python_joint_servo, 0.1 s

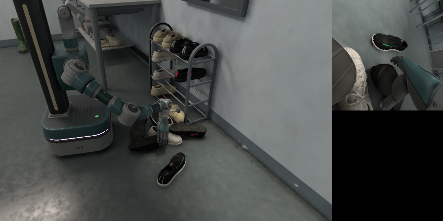R joints 54 29 -77 72 49 -107 124, 507 -203 83, -31 11 -94, 3 -99 -12, 96, tips 15 -28 114, 21 122 114, 4 122 115, -12 123 111, -28 116 93. Torso joints 51. Base. Camera 274 -1282 1057, 20 80 -57, 97 -22 2
arm.servo_j([0.948, 0.514, -1.348, 1.253, 0.850, -1.860, 2.160])
arm.gripper.move(0.096)
arm.move_thumb(0.015, -0.028, 0.114)
arm.move_index(0.021, 0.122, 0.114)
arm.move_middle(0.004, 0.122, 0.115)
arm.move_ring(-0.012, 0.123, 0.111)
arm.move_little(-0.028, 0.116, 0.093)
torso.move(0.051)
base.move(0.000, 0.000, 0.000)

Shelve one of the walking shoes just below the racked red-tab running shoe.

arm.servo_j([0.929, 0.505, -1.352, 1.240, 0.840, -1.841, 2.166])
arm.move_thumb(0.014, -0.029, 0.114)
arm.move_middle(0.004, 0.122, 0.116)
arm.move_little(-0.029, 0.119, 0.091)
